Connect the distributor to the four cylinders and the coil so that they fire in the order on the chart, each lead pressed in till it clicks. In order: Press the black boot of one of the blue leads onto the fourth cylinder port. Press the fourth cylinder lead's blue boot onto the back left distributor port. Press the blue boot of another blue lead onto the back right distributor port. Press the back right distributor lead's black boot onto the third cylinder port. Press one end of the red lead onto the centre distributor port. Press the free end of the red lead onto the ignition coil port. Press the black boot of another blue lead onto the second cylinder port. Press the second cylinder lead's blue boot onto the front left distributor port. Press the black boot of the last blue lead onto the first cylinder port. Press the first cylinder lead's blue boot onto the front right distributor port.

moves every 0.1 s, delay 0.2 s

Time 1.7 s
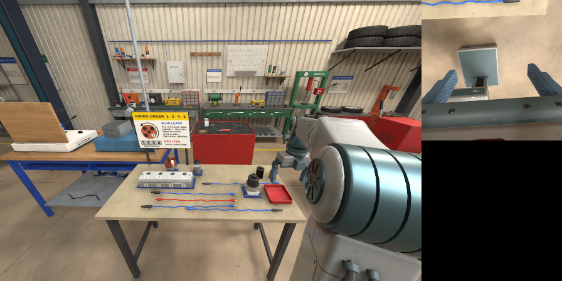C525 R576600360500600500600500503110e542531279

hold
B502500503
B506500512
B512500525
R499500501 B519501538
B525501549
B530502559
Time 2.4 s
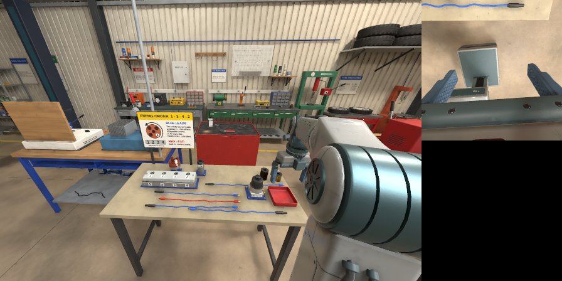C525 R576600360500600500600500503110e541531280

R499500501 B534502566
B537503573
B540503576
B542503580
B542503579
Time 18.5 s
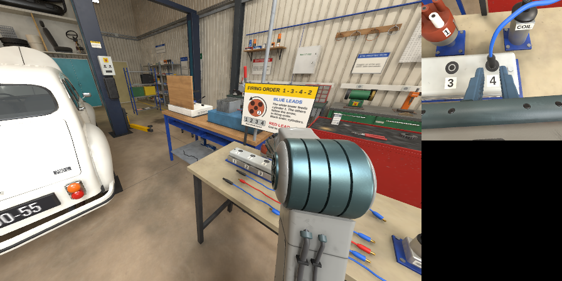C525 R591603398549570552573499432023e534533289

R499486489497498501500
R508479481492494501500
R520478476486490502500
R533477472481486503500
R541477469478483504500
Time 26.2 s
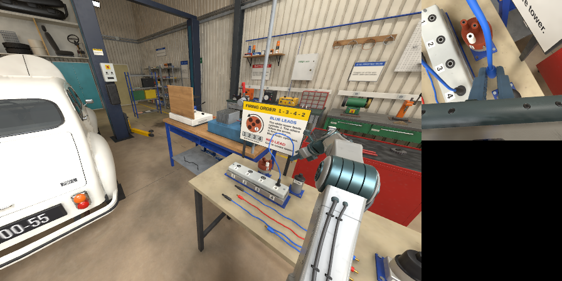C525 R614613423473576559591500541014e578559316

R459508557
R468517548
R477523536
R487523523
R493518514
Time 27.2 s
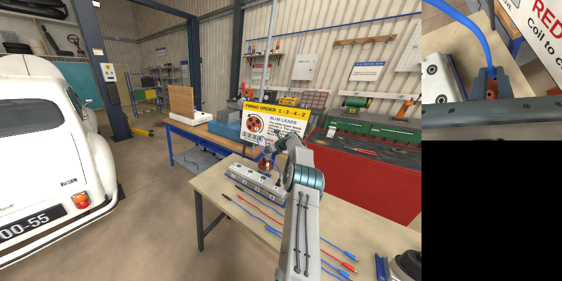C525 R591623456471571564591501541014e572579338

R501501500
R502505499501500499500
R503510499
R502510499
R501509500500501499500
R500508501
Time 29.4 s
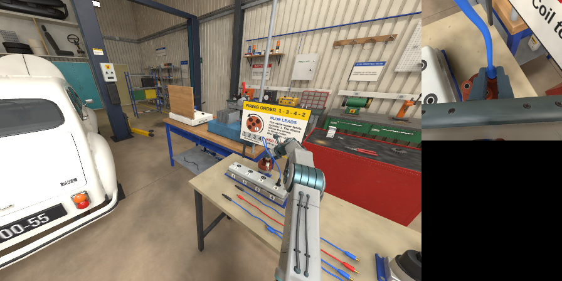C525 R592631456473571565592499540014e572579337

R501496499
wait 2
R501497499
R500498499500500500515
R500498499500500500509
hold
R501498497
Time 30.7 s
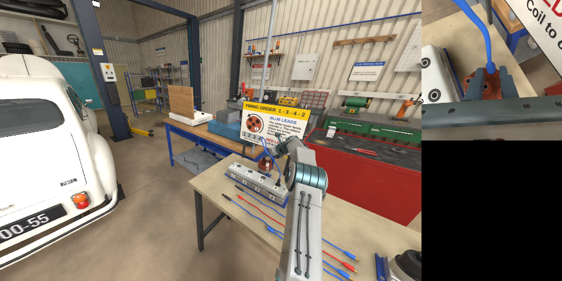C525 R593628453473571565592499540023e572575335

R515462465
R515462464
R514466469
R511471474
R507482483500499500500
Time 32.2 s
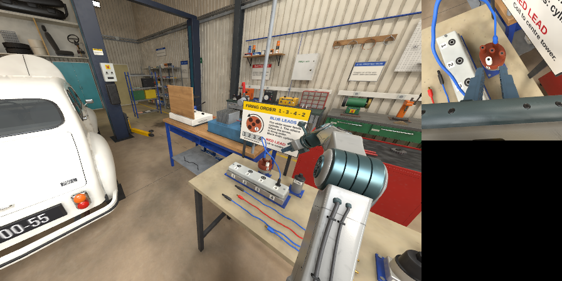C525 R604600422473571565592499540023e571549309

R488508460485523519500
R486508462484525521500
R484509464484525522500
R482511465484525522500
R481514467484525521500
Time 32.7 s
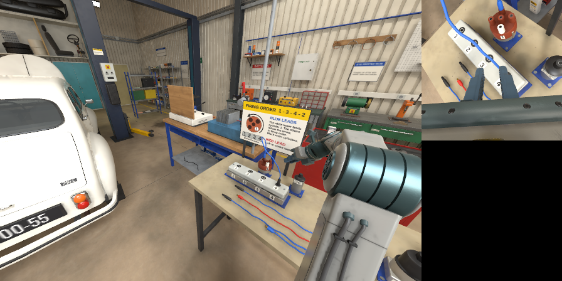C525 R598603400473575561596524513023e561539294

R482517468484525521500
R482520469484525521500
R482521470484526522503
R483523472484526521500
R484525473484525521503
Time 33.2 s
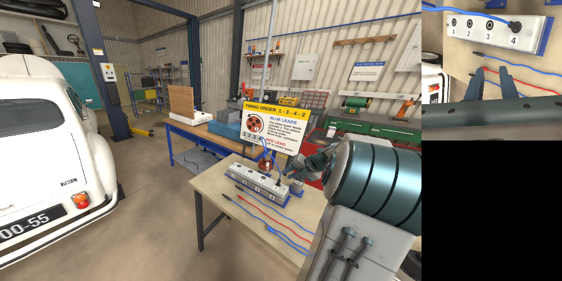C525 R588611381469580552570556456023e553534286

R484526475485525521500
R484527475485525522503
R484528476485525522500
R484529477484525521503
R485529478484525521500
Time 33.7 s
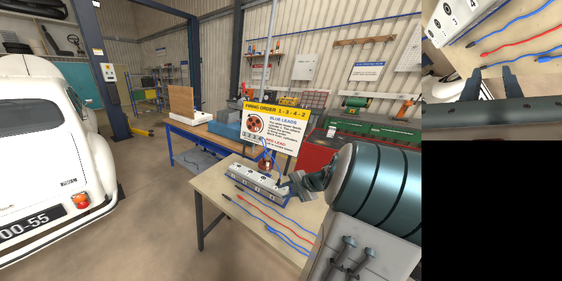C525 R580623368462579547522557421032e551533283

R486529479484525521503
R487531481485526521500
R488532484485525520500
R492529488487522518500
R495525492489517515500
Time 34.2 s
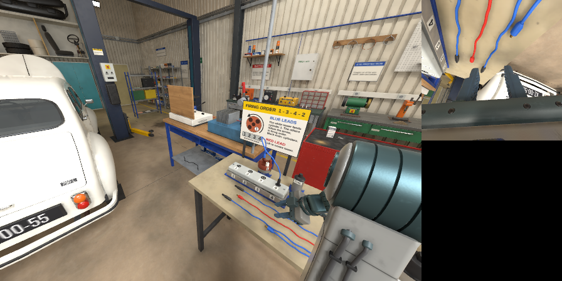C525 R571640356452575546458527413038e553534285

R497521496493511509500
R499518499497506504503
R500511500
R500504500500500501500
hold
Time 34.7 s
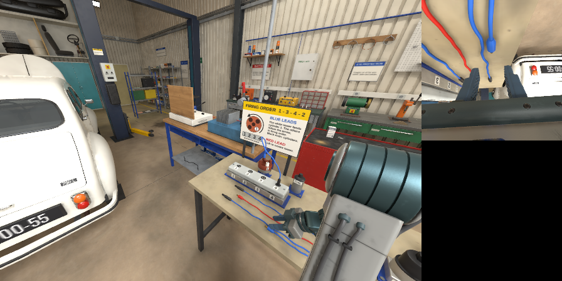C525 R568653352448571548433501426041e560538293

R500499500
hold
hold
hold
R499505500499501499492
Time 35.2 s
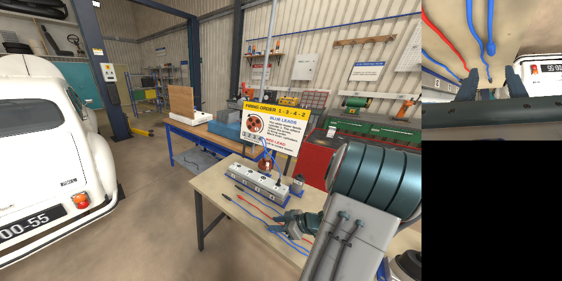C525 R568653352448571548433500426041e561538293

R499511500499502499480
R499516501499503499500
R499518501499502499500
R499515500499501499500
R499510499
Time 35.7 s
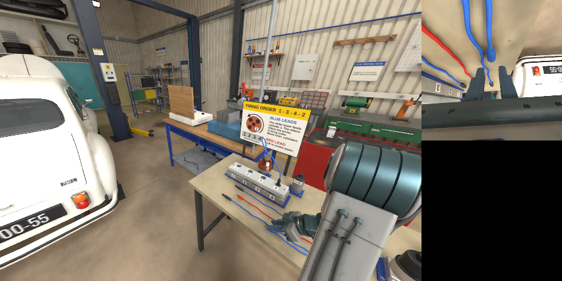C525 R568656352449571548431500427021e562539295

R498505496
R495502494
R496502496
R498505498
hold
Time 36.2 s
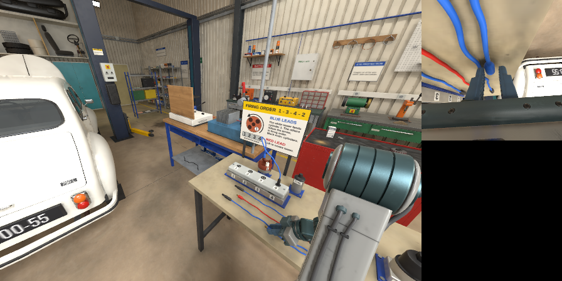C525 R567662351451572548430500428021e564541298

R500501500500500500479
hold
hold
hold
hold
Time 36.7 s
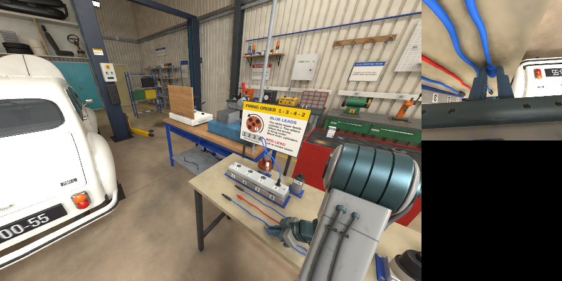C525 R566663350451573548430500428014e564541298

hold
R500491500
R500480501500500499500
R498469504499497495500
R497463509498493489500
R495457518497488481500
R493454527497485474500
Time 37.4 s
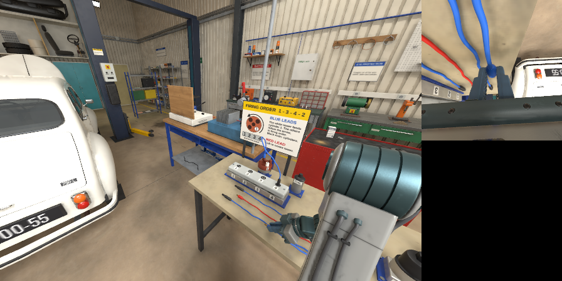C525 R566656351452574547431502428014e559537293

R490459538496483471500
R488466546496483471500
R487474553496484471500
R486479555497484470500
R485483557497483470500
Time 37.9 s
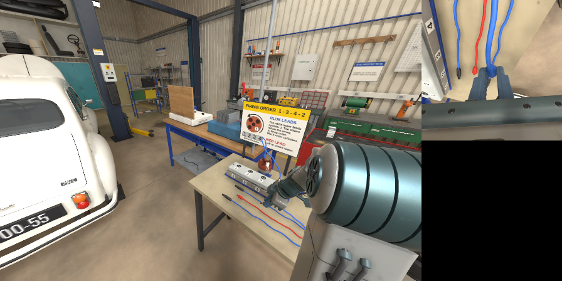C525 R562635367478592532458521411014e543532282

R486485558496483471500
R488487559496483471500
R492487559497483470500
R501487561497483470500
R513487561496483470500
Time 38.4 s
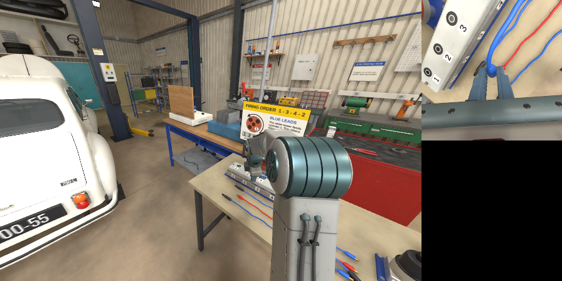C525 R555625397520595525500525403014e535537300

R529490557496483470500
R541492551496484472500
R551495543498489480500
R558499537499494489500
R562502532499497495500
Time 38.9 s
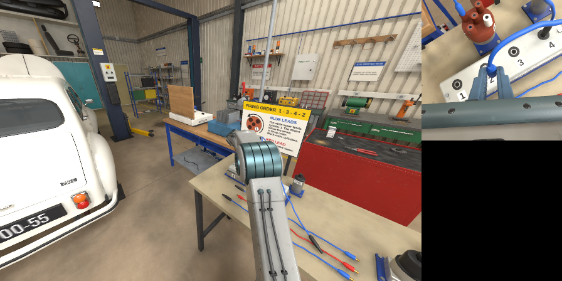C525 R563619427557576531539508408014e527552324

R561506529
R553509524
R543512519
R530513513
R519512508
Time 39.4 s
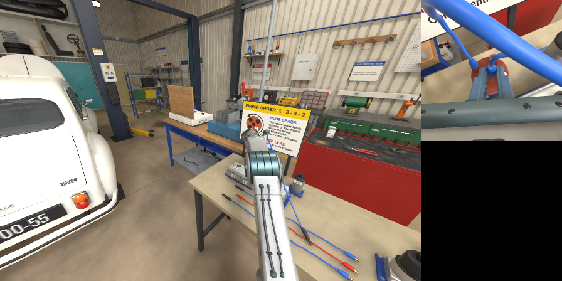C525 R591620444563570533545502411014e539567338

R510507504
hold
hold
hold
hold
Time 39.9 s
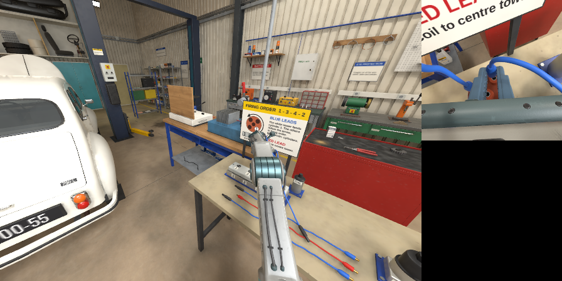C525 R600624448563570533545502411014e544574343

hold
hold
R500501499
R499503498499500499500
R499505498
R499506499
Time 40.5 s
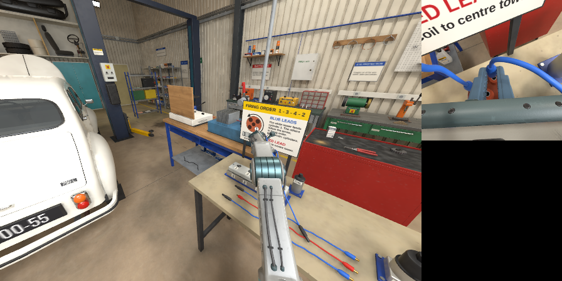C525 R600625448563570533545502411014e544574343

R501508500
R501508500
R500506500
R500504500
hold
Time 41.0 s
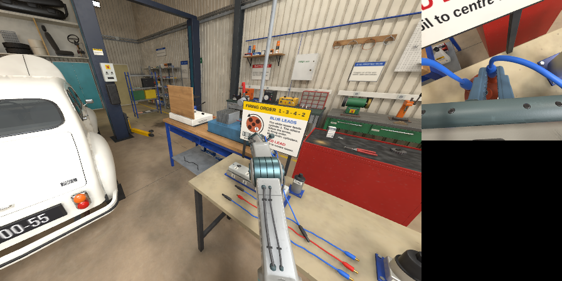C525 R600627448564570533545501411014e543574343

hold
R500507500
R500511500
R500515500
R500518500
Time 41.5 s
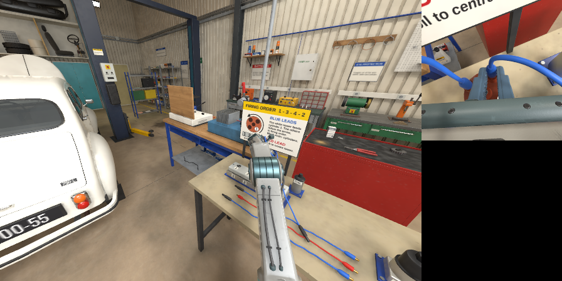C525 R600629448564569533545501411014e543575344

R500518500
hold
R501510500
R501504500
R501501500
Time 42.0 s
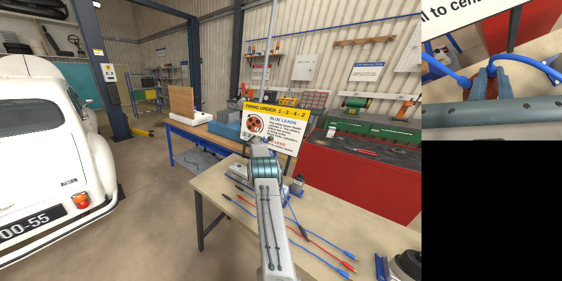C525 R600630448565568534545501411014e542575344

R500498500
hold
hold
hold
R500499500500500500515
R500499500500500500509
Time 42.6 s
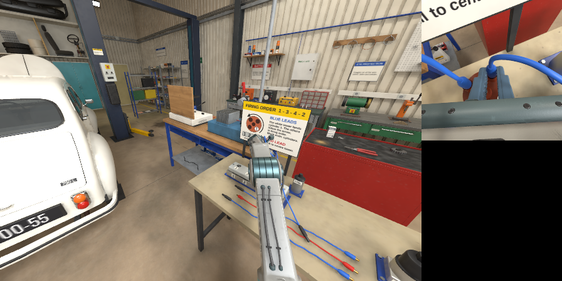C525 R600630448564570532545500411014e543575344

hold
hold
R499499499
R494493496
R487484493
R478474489
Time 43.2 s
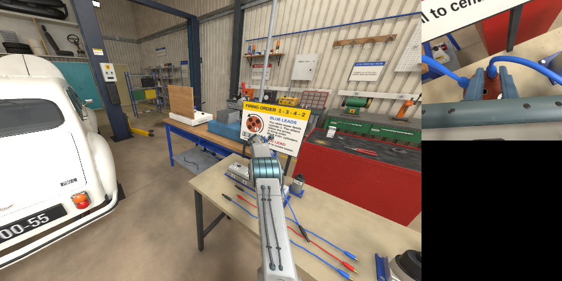C525 R600629448564570532545500411023e543575344

R470467485
R463459480
R457454478
R455450477e483470473
R450438476e484473473
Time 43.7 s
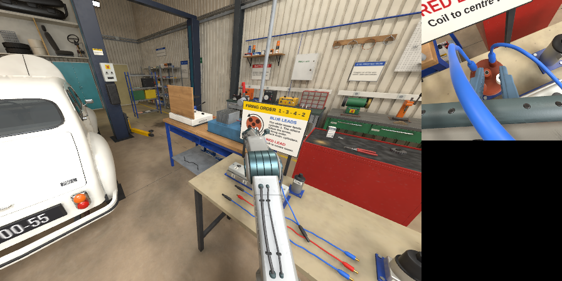C525 R588616441564570533545501411023e536563336

R496494494501500499500 B500500500
R499494492500501498500 B500500501
R495492491
hold
hold
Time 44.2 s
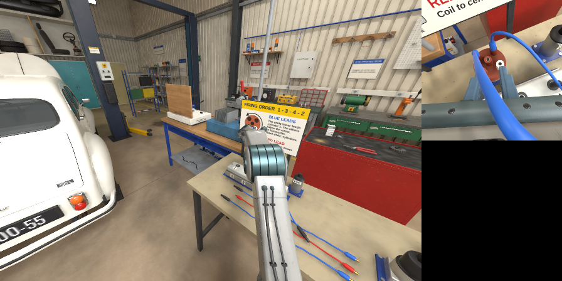C526 R580615435559572538549506413023e533555325

R492484496
R495484495
R495486497
hold
R494487496
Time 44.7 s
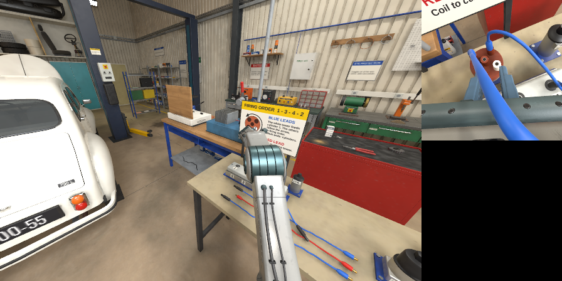C526 R581615436560572536547504412023e534557328

R494488497
R494489497
hold
R495490497
R496490498
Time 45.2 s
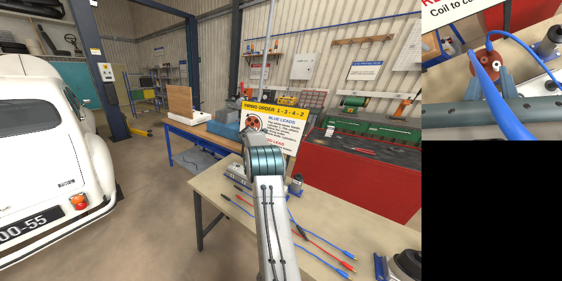C525 R581616436560572535547504412023e534557329

R496491498
R495494498
R494499499
R493506500
R492513502
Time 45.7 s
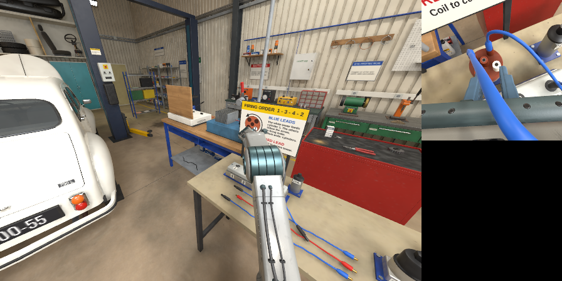C525 R581616437561571535547503412023e534558330

R491520504
R489526506
R487528507
R487527507
R488523508
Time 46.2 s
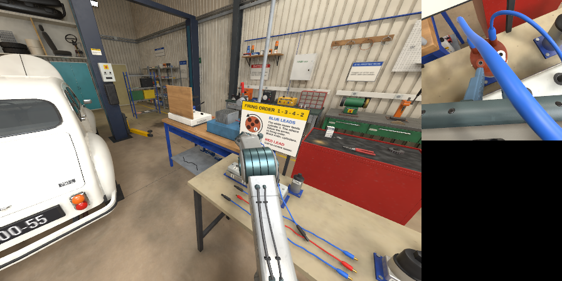C525 R578623439562571535546503412023e531561334

R489518507
R492512505
R494508503
hold
R499502500
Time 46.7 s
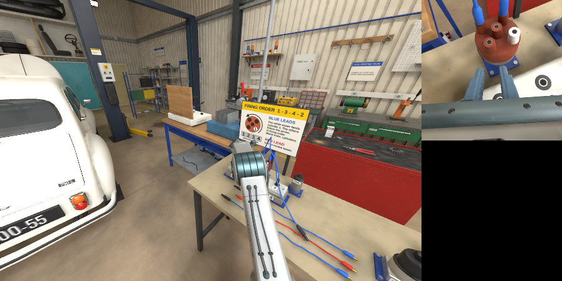C525 R572635442562571534546502411023e527567338

hold
hold
hold
hold
hold
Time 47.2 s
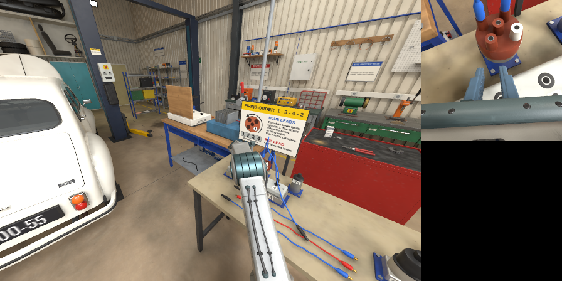C525 R571637443562571534546503411023e527568339

R502494501500500499500
R504488503501499497500
R506482506502497495500
R509479508503496493503
R517479513503495491500
R524482517504495491500
R525491517503497494500
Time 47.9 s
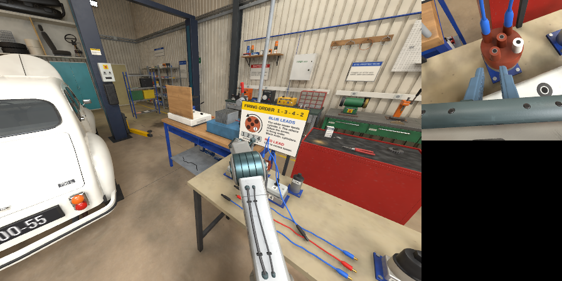C525 R573630445565565538549501413025e526567338

R522498514
R516501510
R511502506
R505500503
hold
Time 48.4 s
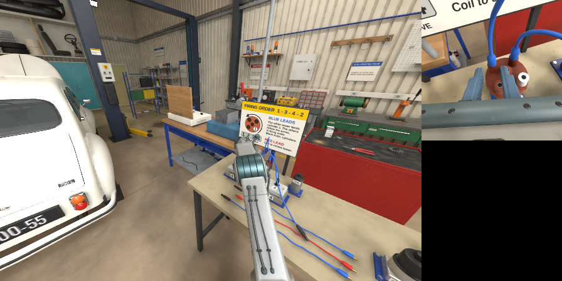C525 R584626452569558543553500415026e530572342

hold
hold
R505504503
R509508506
R511510507
R508507506
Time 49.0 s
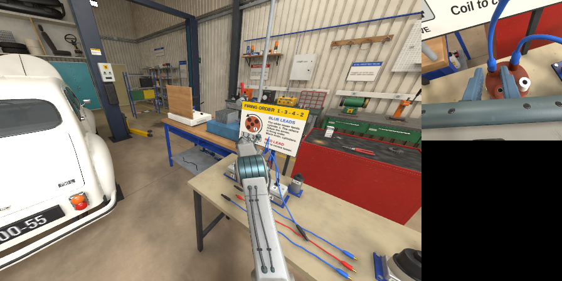C525 R586626453569558544554500416026e532573343

R505504503
R503502502500500499474
hold
R500500500
hold
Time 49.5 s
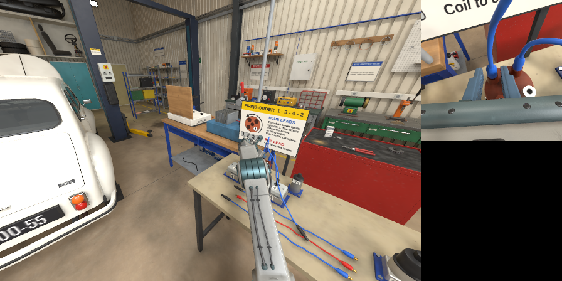C525 R590630456569558543553500415015e534578346

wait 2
R500502500
R500505500
R500510500
R500515500
R500516500
hold
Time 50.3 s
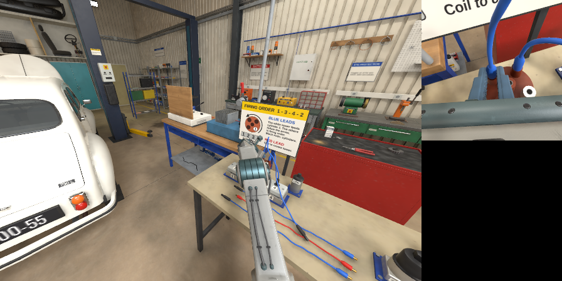C525 R590630456570557544554500416014e534578346

R500509500498500502500
R500504500
R500500500
R500497500
hold
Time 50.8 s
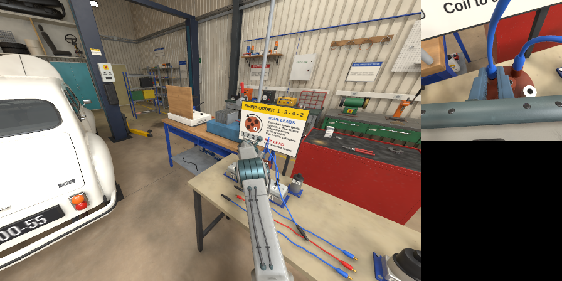C525 R590630456570557544554500416014e533578346

hold
hold
R500498500501500500515
R500498500501500500509
R499500499
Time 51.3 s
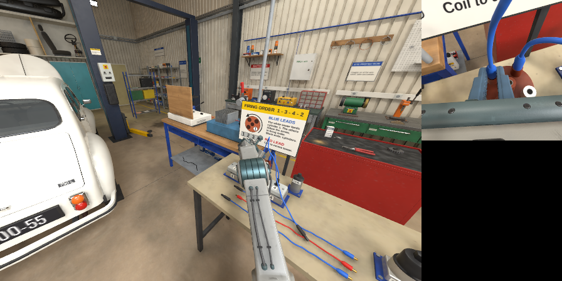C525 R590630456569558543554500416014e534578345

R495497497
R489490493
R481485487
R473486483e486478484
R465490478
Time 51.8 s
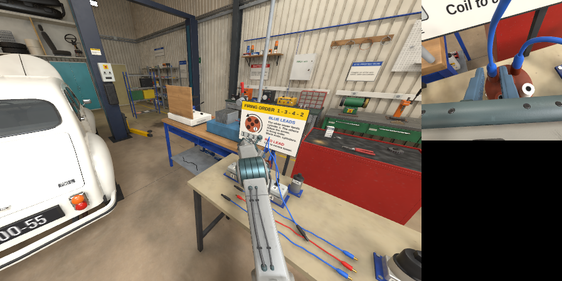C525 R589629455569558544554500416023e532575344

R459495474499500500500
R457498472
R458499473
R465500477
R472500482500500500500
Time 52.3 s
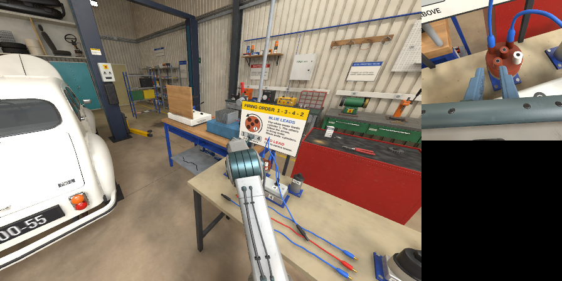C525 R572623445569558544554500416023e522562334

R485500490
R495500496
hold
hold
R494496494
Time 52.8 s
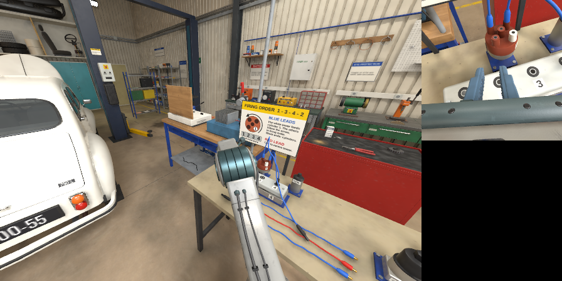C525 R558623436569558544554500416023e515557327

R489491486
R487485474498499501500
R491484464494497502500
R500486452485492506500
R509490444477487509500
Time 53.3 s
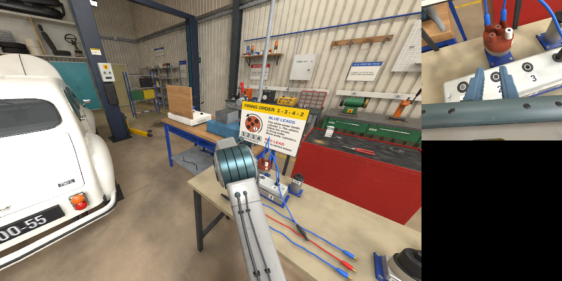C525 R555620432569558544554500416023e514553322

R519493440473484511500
R523498440471484512500
R527504442471484512500
R531510444471484512500
R534515447471484512500
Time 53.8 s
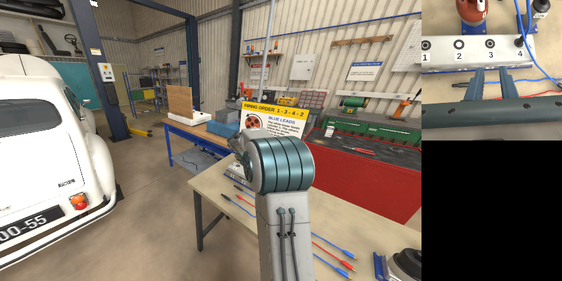C525 R560615402549582530573480434023e529538301

R537520450471484512505
R539525454471484512500
R540528457471485512510
R541530460471485511500
R541531461472484511504
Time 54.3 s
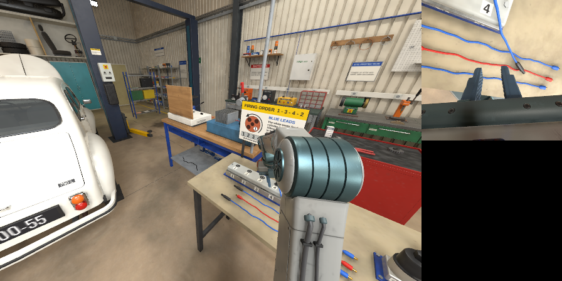C525 R577623375526596494592473471028e540536298

R540534462472484512500
R537535464473485511503
R529535472476487509500
R520531481480489507500
R510526490487493505500
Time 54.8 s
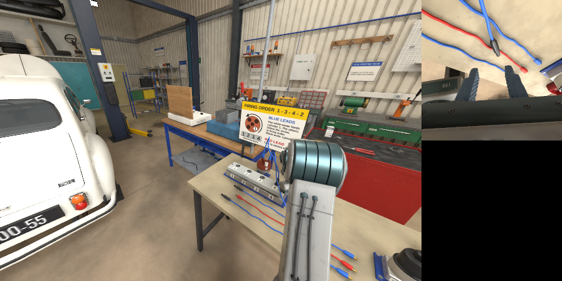C525 R597640354514587452599489509040e553546314

R504520497494496502500
R500511499
R499504500
hold
hold
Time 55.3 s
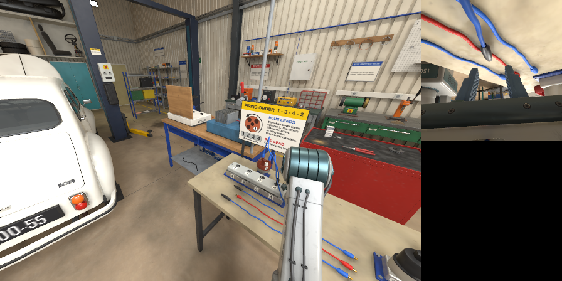C525 R603653349514576437598500522040e559556324

hold
R499503499502499501495
R498507498503498501486
R498512498505497501500
R497516499506496501481
R498516499505497501500
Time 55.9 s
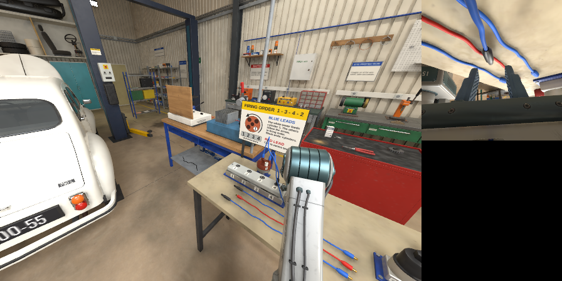C525 R602655348514578439597500523040e558555323

R498514500
R499511501
R499507502
R500503501
R500501500500500500479
